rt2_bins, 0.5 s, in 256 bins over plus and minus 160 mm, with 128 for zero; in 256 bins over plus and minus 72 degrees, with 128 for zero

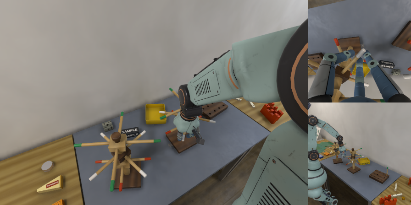R 307 -113 209, 10 -9 -99, 61 80 -1, 22, tips 0 -22 146, 13 12 156, -15 9 156. Base. Head -29 42. Camera 46 170 730, 65 -35 -67, -48 -88 0

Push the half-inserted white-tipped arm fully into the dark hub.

0 128 128 128 128 128 128 206 128 123 128 128 128 128 128 128 128 128 128 128 128 128
